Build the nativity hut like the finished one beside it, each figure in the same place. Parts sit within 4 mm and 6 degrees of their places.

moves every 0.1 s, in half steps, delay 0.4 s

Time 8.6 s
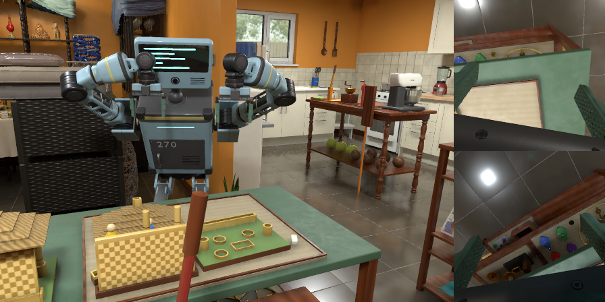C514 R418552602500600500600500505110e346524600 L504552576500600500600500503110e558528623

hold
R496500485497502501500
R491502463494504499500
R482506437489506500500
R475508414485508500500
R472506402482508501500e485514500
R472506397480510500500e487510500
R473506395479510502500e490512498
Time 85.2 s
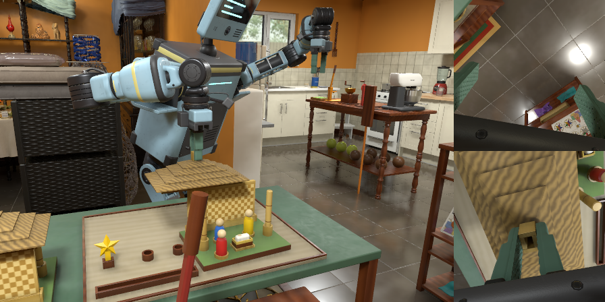C514 R484559470501600501542500409017e411520487 L592506618500600499553500585110e579487687

R520502494
hold
hold
hold
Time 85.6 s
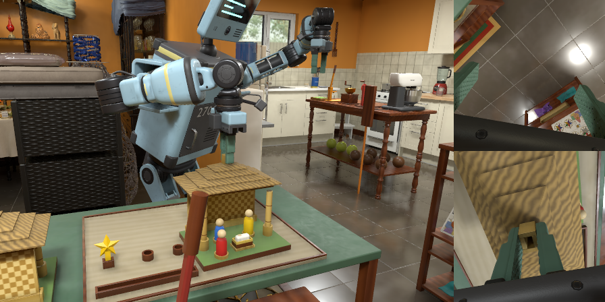C514 R501560465501600501543501410017e427521483 L592506618500600499553500585110e579487687

R501508498
R499516497499500497500
R498516499
R499514502
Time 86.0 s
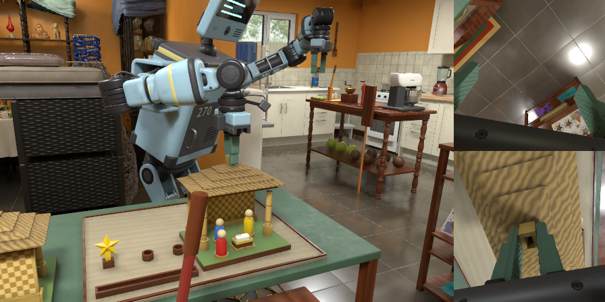C514 R501560465501600501543500410017e428521483 L592506618500600499553500585110e579487687

R499516502
R500514500
R500508500
hold
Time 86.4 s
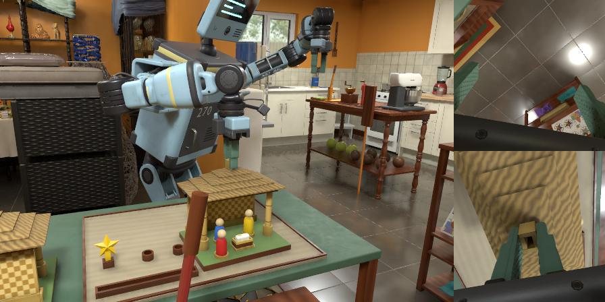C514 R501564465502600500543499410017e427522483 L592506618500600499553500585110e579487687

hold
hold
R500502500500500500512
hold
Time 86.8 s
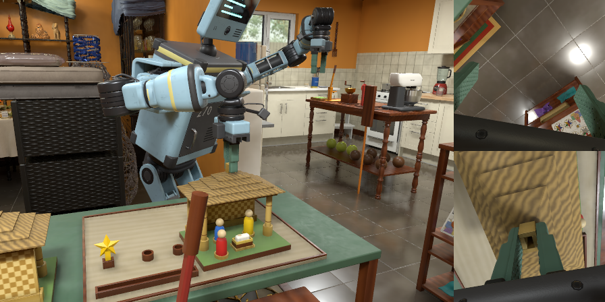C514 R501565465502600501543500410017e427522483 L592506618500600499553500585110e579487687

hold
hold
R500486500
R500462500
R486456492500500500507
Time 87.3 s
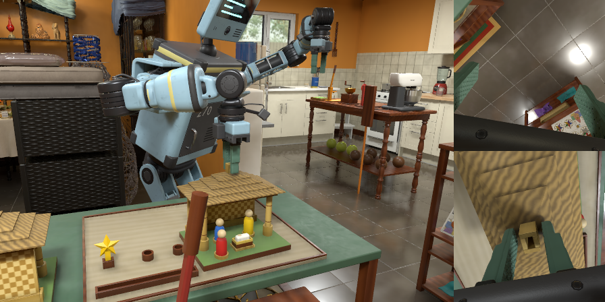C514 R501565465502600501543500410029e427522483 L592506618500600499553500585110e579487687

R461470480
R433496468500502500500
R417522460500504500500
R411540455
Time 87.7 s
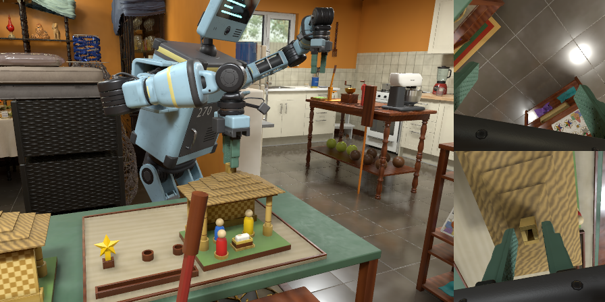C514 R499558464502600501543500410036e427521483 L592506618500600499553501585110e579487687

R411546455500502500500
R410546457500504500500
R408544456
R408544456500504500500
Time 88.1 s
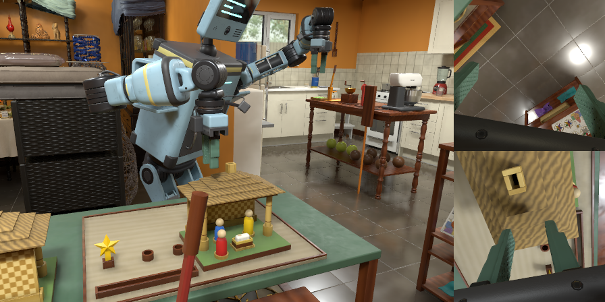C514 R481564455502600501541500409036e413520486 L592506618500600499553501585110e579487687

R410544457
R411544455499502502500
R409544454499502502500
R412542456500504500500
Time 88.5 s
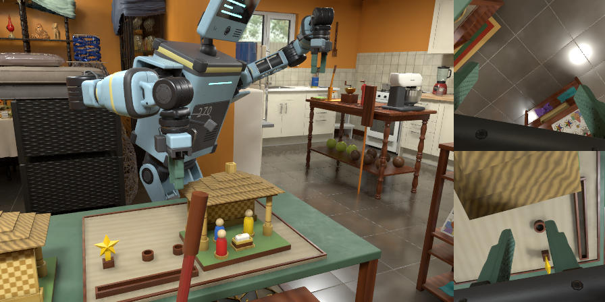C514 R461574445502600501539500408036e400519491 L592506618500600499553501585110e579487687

R415542459500504500500
R428536465
R446526473
R467514485
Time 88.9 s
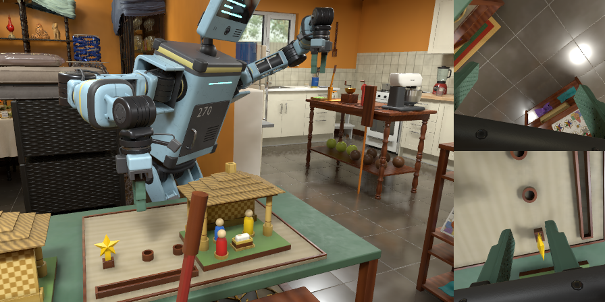C514 R444582437502600501537500407036e394518495 L592506618500600499553501585110e579487687

R487506494499502502500
hold
hold
hold
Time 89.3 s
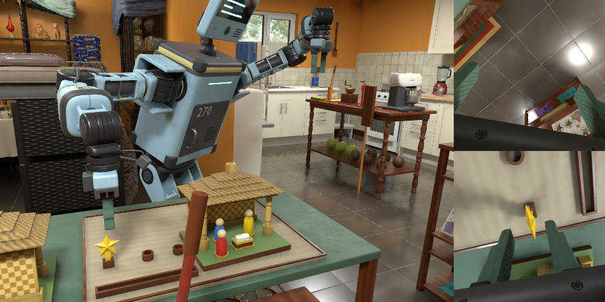C514 R432588431502600500536500407036e393518495 L592506618500600499553500585110e579487687

R500520500498496499500
R500542500498494499500
R500554500500496500500
R500556500
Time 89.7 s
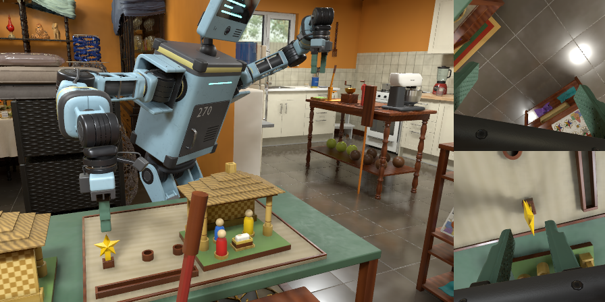C514 R432588431501600500535500406036e393518495 L592506618500600499553500585110e579487687

R500550500
R500540500
R500524500
hold
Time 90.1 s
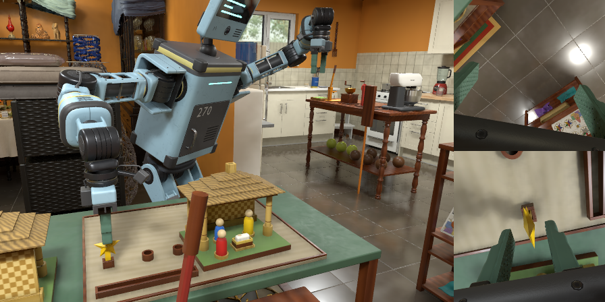C514 R432599431502600500538499407036e395520494 L592506618500600499553500585110e579487687

hold
R500498500500500500464
hold
R500500500
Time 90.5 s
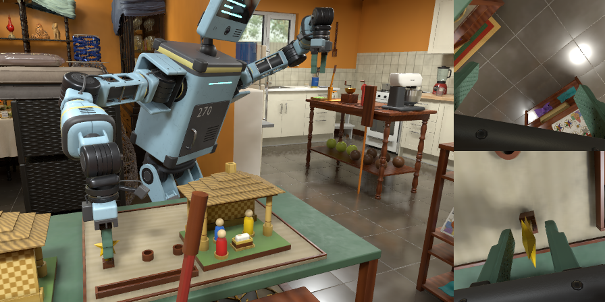C514 R432604430502600500538499407036e397521493 L592506618500600499553500585110e579487687

hold
hold
hold
hold
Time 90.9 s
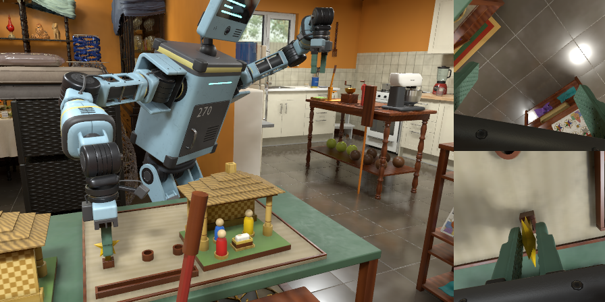C514 R432604430502600500538499407013e397521493 L592506618500600499553500585110e579487687

R500476500
R504452502
R518434508
R536426518
R554424527500498500500
R568430533
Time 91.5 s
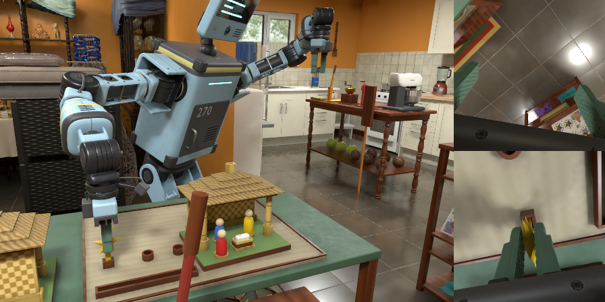C514 R432597431502600500538499407013e395519494 L592506618500600499553500585110e579487687

R576432537
R576432537
R576432537502498501500
R576432537
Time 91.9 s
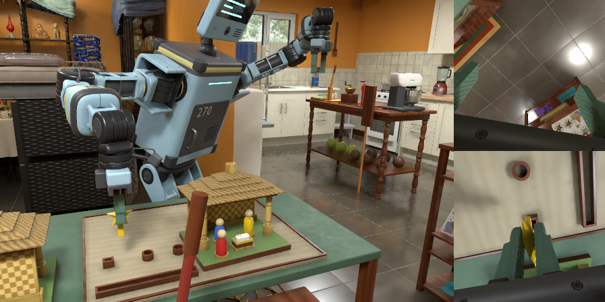C514 R443583436502600499539499408013e393517495 L592506618500600499553500585110e579487687

R577434537500498500500
R579438538501498498500
R583442540
R585446541500498500500
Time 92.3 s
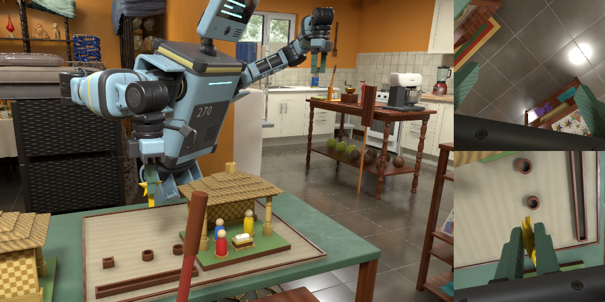C514 R459568444501600500540500408013e399518492 L592506618500600499553500585110e579487687

R585450541e570500477
R586454543502498501500
R588466544
R582484542500496500500
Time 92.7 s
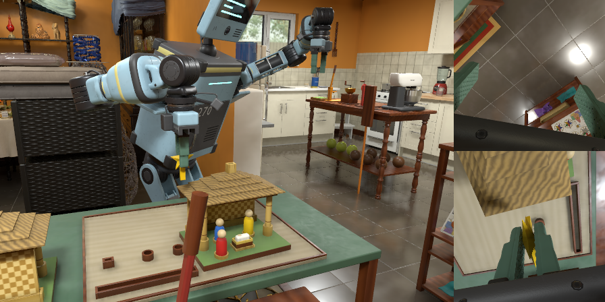C514 R477555453502600500541499409013e410521487 L592506618500600499553500585110e579487687

R565496532
R542504519
R520504509
hold
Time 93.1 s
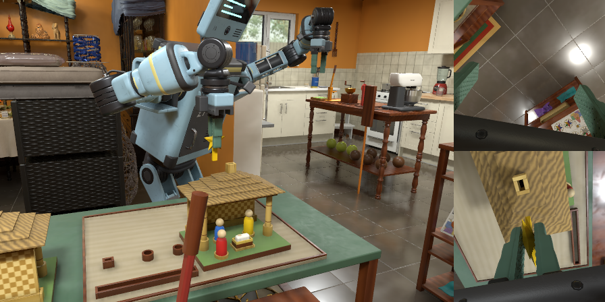C514 R497547463501600500543500410013e427521483 L592506618500600499553500585110e579487687

hold
hold
R501510498
R501520498498502499500
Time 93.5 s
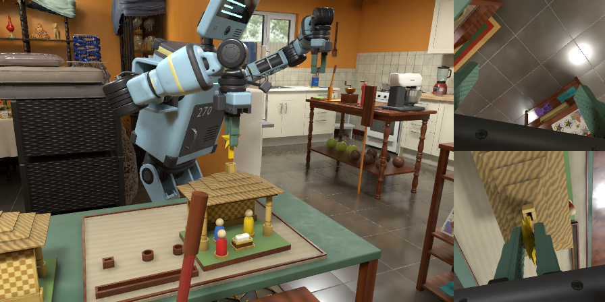C514 R501548465501600500543500410013e431521483 L592506618500600499553500585110e579487687

R499526497
R498528499
R500530500
R500528500
R500516500
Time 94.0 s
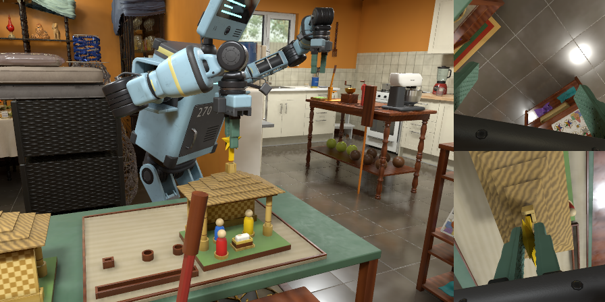C514 R501551465501600499542499409013e430522483 L592506618500600499553500585110e579487687

R500506500
hold
hold
R500500500499500502515
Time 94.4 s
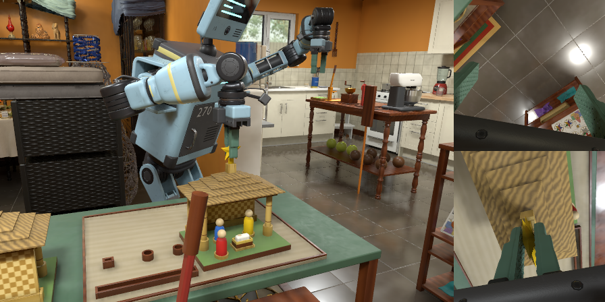C514 R501557464501600499542499409013e429524483 L592506618500600499553500585110e579487687

hold
R500500500500500500500
hold
R500488500
R500464500
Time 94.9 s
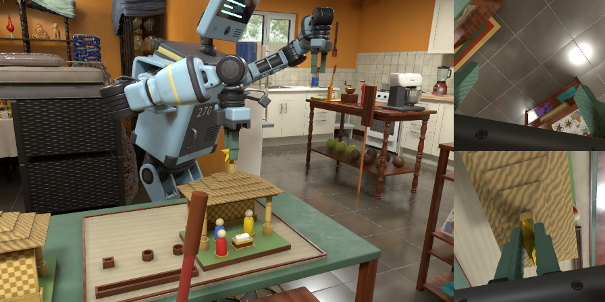C514 R501557465501600499542499409025e429524483 L592506618500600499553500585110e579487687

R501442503500500500540
R498426510500500500540e507466499
R491432533500500500540e496458500
R485454568500500500540e477468503
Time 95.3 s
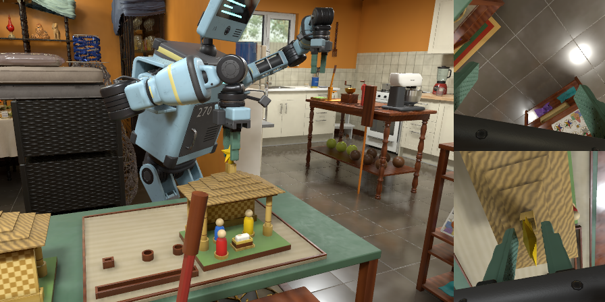C514 R501555464501600499542499409028e430523483 L592506618500600499553500585110e579487687

R479474589500500500534
R478482596
R482486582
R486490560
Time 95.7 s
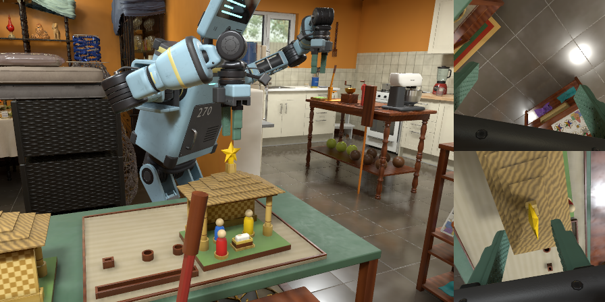C514 R499540472501600499543498410071e429516483 L592506618500600499553500585110e579487687

R492494536
R498498514
hold
hold
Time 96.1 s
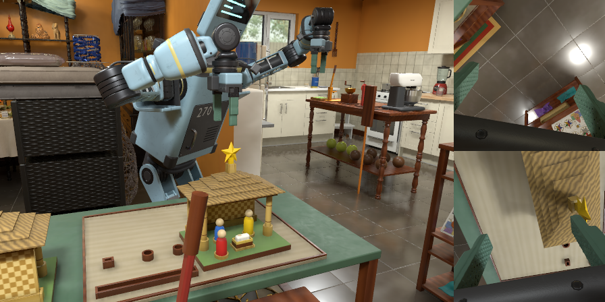C514 R496537488501600498543498410090e426515484 L592506618500600499553501585110e579487687

hold
hold
hold
hold
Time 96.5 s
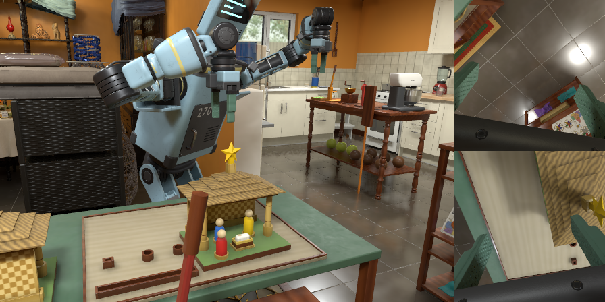C514 R495537491501600499542499409090e426515484 L592506618500600499553500585110e579487687

hold
hold
hold
hold
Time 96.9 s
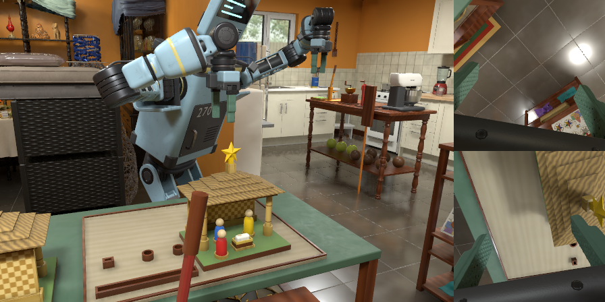C514 R495537491501600499542499409090e426515484 L592506618500600499553500585110e579487687

hold
hold
hold
hold
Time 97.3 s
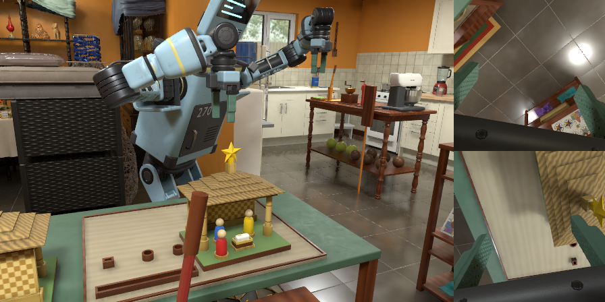C514 R495537491501600499542499409090e426515484 L592506618500600499553500585110e579487687

done
